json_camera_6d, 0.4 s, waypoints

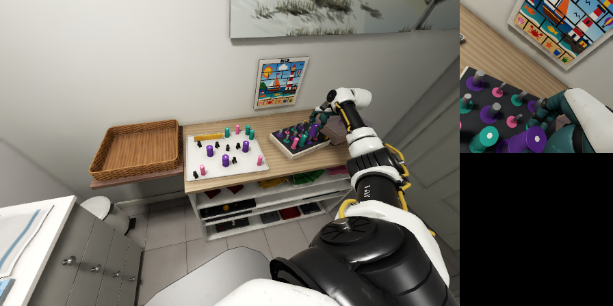R 423 -133 800, 0 69 72, -19 -71 68, 27, tips 15 25 124, 24 66 125, 6 67 125, -10 43 56, -22 42 51. Base. Head -29 46. Camera 640, 0 -69 -73
{"arm": {"position": [0.423, -0.133, 0.800], "rotation": [-0.982, 0.136, -0.135, -0.191, -0.712, 0.676], "gripper": 0.027, "thumb": [0.015, 0.025, 0.124], "index": [0.024, 0.066, 0.125], "middle": [0.006, 0.067, 0.125], "ring": [-0.010, 0.043, 0.056], "little": [-0.022, 0.042, 0.051]}, "base": [0.000, 0.000, 0.000], "head": [-0.499, 0.800]}

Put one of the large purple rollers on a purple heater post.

{"arm": {"position": [0.422, -0.125, 0.810], "rotation": [-0.982, 0.135, -0.135, -0.191, -0.711, 0.676], "gripper": 0.012, "thumb": [0.016, 0.038, 0.121], "index": [0.023, 0.061, 0.123], "middle": [0.006, 0.059, 0.122], "ring": [-0.011, 0.043, 0.056], "little": [-0.021, 0.041, 0.051]}, "base": [0.000, 0.000, 0.000], "head": [-0.499, 0.800]}
